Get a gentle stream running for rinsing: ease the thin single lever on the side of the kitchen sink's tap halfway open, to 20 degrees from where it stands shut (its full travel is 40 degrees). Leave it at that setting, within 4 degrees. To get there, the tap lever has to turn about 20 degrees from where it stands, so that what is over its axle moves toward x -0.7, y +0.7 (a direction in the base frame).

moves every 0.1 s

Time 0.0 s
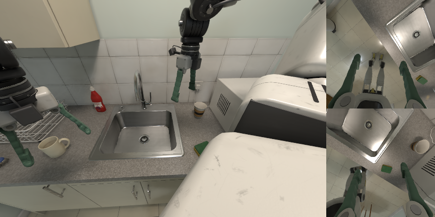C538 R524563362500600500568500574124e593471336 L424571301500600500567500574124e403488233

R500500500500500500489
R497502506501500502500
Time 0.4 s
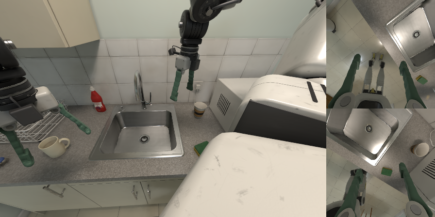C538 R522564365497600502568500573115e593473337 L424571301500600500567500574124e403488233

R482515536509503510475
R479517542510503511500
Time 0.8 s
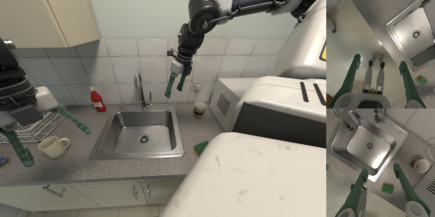C538 R512572384481596518571501570079e595481344 L424571301500600500567500574124e403488233

R475519545511503512484
R476520545511503511500
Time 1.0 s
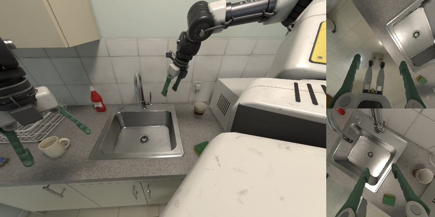C538 R507577394474593525573502569067e595486348 L424571301500600500567500574124e403488233

R476520545511503511485
R475520544511503511500
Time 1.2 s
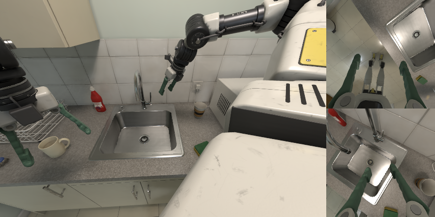C538 R502581403468589533574502567056e595490352 L424571301500600500567500574124e403488233

R475521544510502511485
R475522543510502511500
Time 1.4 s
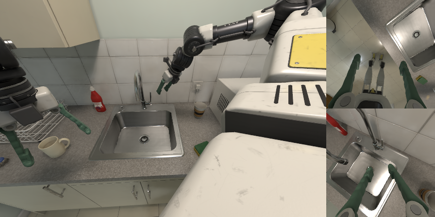C538 R497586413462584539575503566045e593495356 L424571301500600500567500574124e403488233

R475523542510502511500
R474524541510503511500
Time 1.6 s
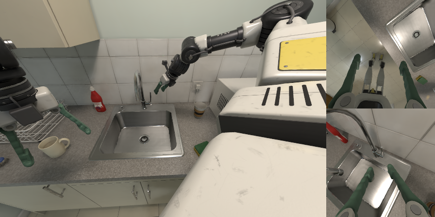C538 R492591421457578545576504565045e591500360 L424571301500600500567500574124e403488233

R474525540509503510500
R475525536508502509500
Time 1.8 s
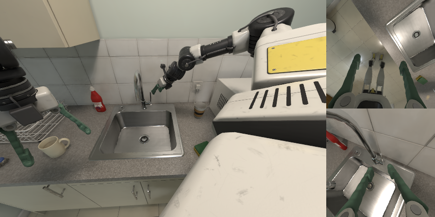C538 R486596430453572550577505564045e586505364 L424571301500600500567500574124e403488233

R476524532507501508500
R480521525506501506500
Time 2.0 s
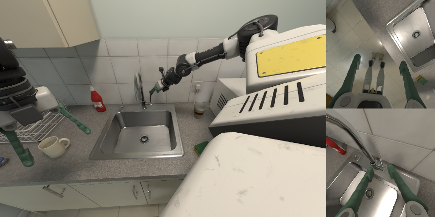C538 R483600435451569553577506563045e582509367 L424571301500600500567500574124e403488233

R484516519505501505500
R489510511
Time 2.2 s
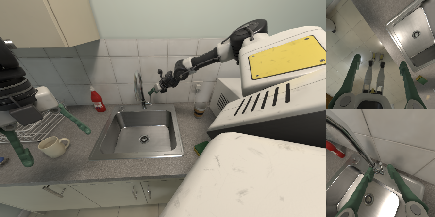C538 R479605440449565556578507563045e578511369 L424571301500600500567500574124e404487233

R495505504
hold
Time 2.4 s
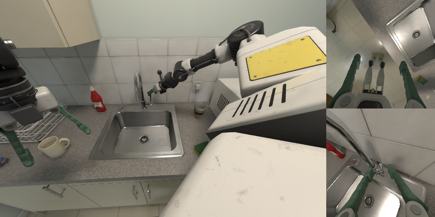C538 R478605440449565556577507563045e576512370 L424571301500600500567500574124e404488233

hold
R499500500
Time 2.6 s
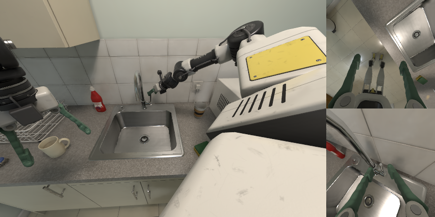C538 R478605440448564557577507563045e576513370 L424571301500600500567500574124e403488233

R496505505
R493511510500500500492
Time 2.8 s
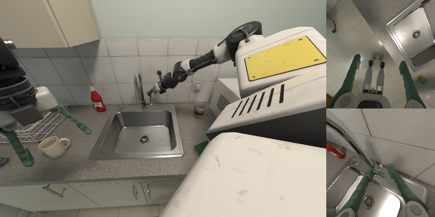C538 R477606441448564557577507563045e575513370 L424571301500600500567500574124e403488233

R490516513
R489516514500500500484
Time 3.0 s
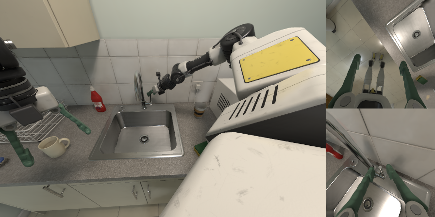C538 R475609444448564556577507563037e571514372 L424571301500600500567500574124e403488233

R491513511
R494509507
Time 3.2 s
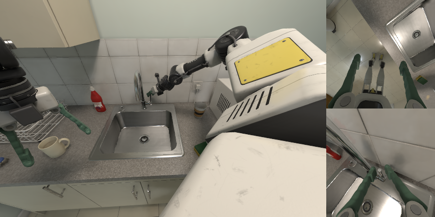C538 R473612446448565556577507563027e567516372 L424571301500600500567500574124e404488233

R497504504
R499501502
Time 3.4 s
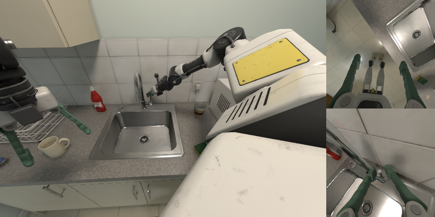C538 R472613447448564556577507563027e566517373 L424571301500600500567500574124e403488233

R500500500
R500500499500500500473
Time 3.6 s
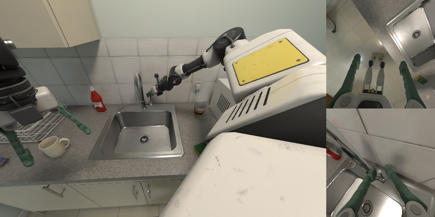C538 R472613447448564556577507563027e565517373 L424571301500600500567500574124e403488233

R500500500
hold
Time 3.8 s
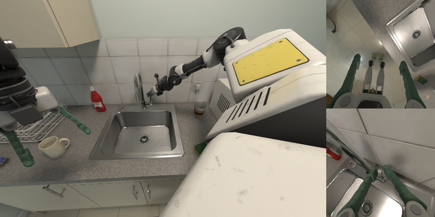C538 R472613447448564556577507563020e565517373 L424571301500600500567500574124e403488233

hold
hold
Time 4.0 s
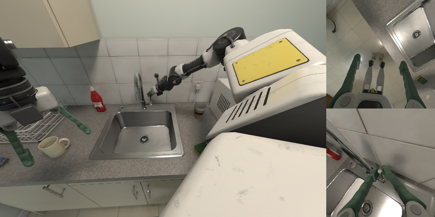C538 R472613447448564556577507563010e565517373 L424571301500600500567500574124e403488233

hold
hold
hold
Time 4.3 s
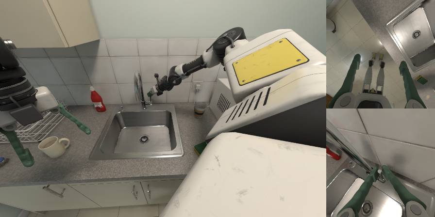C538 R472613447448564556577507563010e565517373 L424571301500600500567500574124e403488233

R500500498504500500500
R500500496507500500500
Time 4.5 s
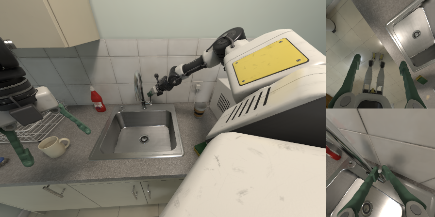C538 R472613447448563558577505563010e566517373 L424571301500600500567500574124e403488233

R500500492510499500500
R500500490512499500500e502502500
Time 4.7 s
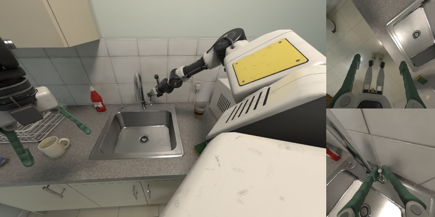C538 R472613446448558562577501563010e567518373 L424571301500600500567500574124e403488232

R501501489513499500500e498503501
R500501489512499500500e497507502
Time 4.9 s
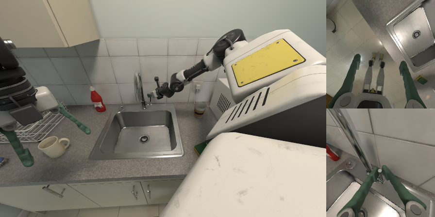C538 R472613444448551568577495563010e566519373 L424571301500600500567500574124e404488233

R500502489512500500500e498508502
R500503490511500501500e495509503
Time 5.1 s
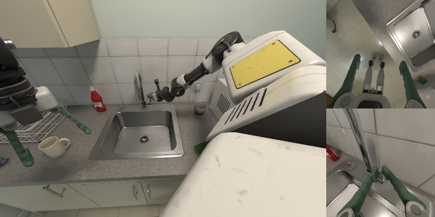C538 R473613443448544573577489562010e566520373 L424570301500600500567500574124e404487232

R500503491508499500500
R500503493505499500500
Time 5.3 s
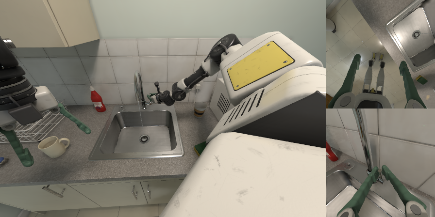C538 R472613441447539576578485561010e564522374 L424570301500600500567500574124e404487232

hold
hold
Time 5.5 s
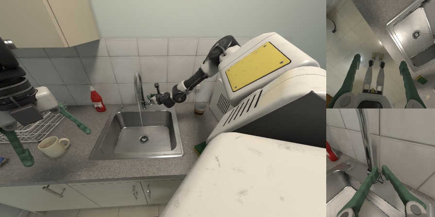C538 R473613441447536577577483561010e563523374 L424571301500600500567500574124e403488233

hold
R500502497
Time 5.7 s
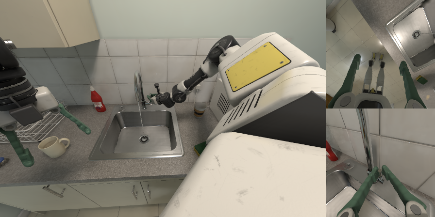C538 R472613441447536577577483561010e563523374 L424571301500600500567500574124e403488233

hold
hold
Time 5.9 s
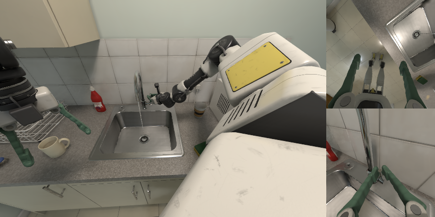C538 R473613441447537577577483561010e564523374 L424571301500600500567500574124e403488233

hold
hold
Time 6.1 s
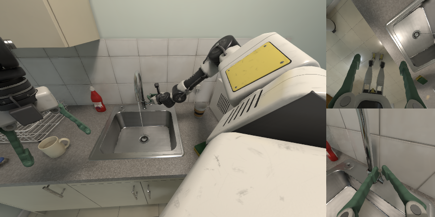C538 R473613441447537577577483561010e564523374 L424571301500600500567500574124e403488233

hold
hold
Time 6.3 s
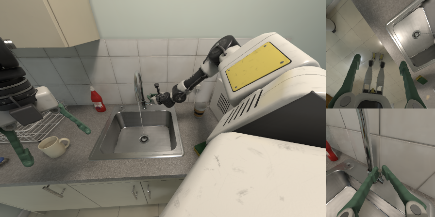C538 R473613441447537577577483561010e564523374 L424571301500600500567500574124e403488233

R500502497499500500520
hold
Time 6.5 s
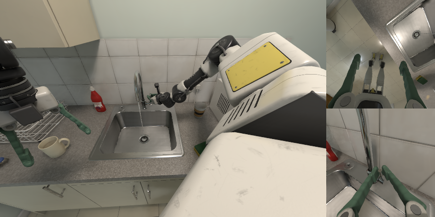C538 R473613441447537577577483561010e563523374 L424571301500600500567500574124e403488233

hold
hold
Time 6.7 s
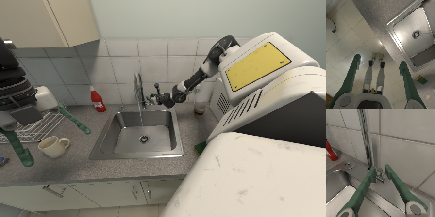C538 R473614440447537577578484561030e564523374 L424571301500600500567500574124e403488233

R500500500500500500517
R504497494
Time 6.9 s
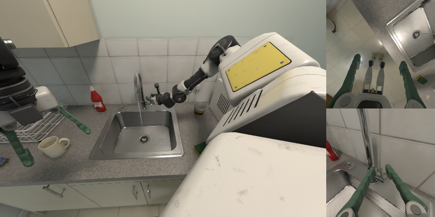C538 R473614440447537577578484561037e564523374 L424571301500600500567500574124e403488233

R510494486500500499527
R517486476
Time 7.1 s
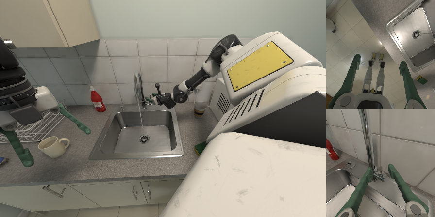C538 R475612437448537577577483561054e567522374 L424571301500600500567500574124e404487233

R523479468500500500528e537488492
R526474465e544490488
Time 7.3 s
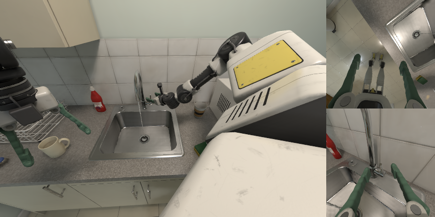C538 R479608431448538577577483561072e574520372 L424571301501600500567500574124e403488233

R525470465e548493485
R522472468e547497484
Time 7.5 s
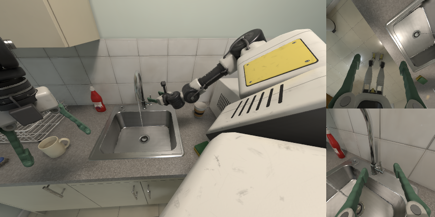C538 R485602423448538576577483561082e585518369 L424571301501600500567500574124e403488233

R517472475e540499484
R511484484e525503489
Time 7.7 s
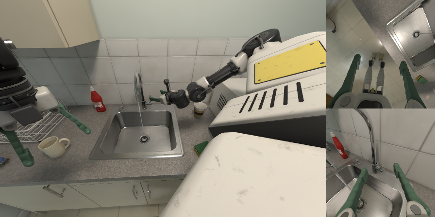C538 R488596417447538576577484561082e593518366 L424571301500600500567500574124e403488233

Re510500496
hold
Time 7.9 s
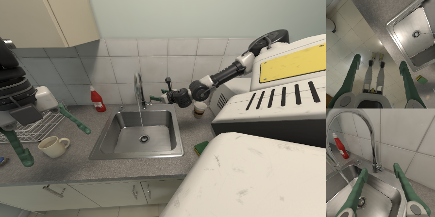C538 R489594416447537576577484561082e596518365 L424571301500600500567500574124e403487233

R499501501
hold
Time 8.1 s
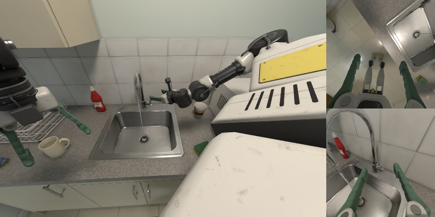C538 R489595416448538576577484561082e596518365 L424571301500600500567500574124e403488233

R500499500
hold
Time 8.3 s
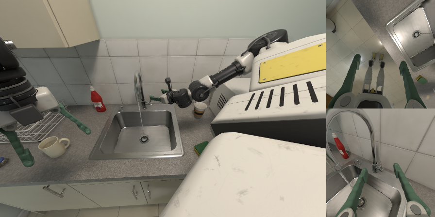C538 R489595416448537577577483561082e596518365 L424571301500600500567500574124e403488233

hold
hold
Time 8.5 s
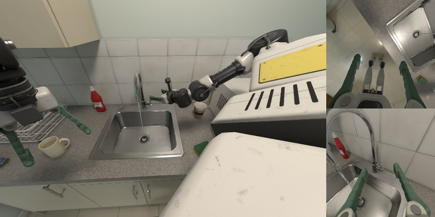C538 R489594416448537577577484561082e596518365 L424571301500600500567500574124e403488233

hold
hold
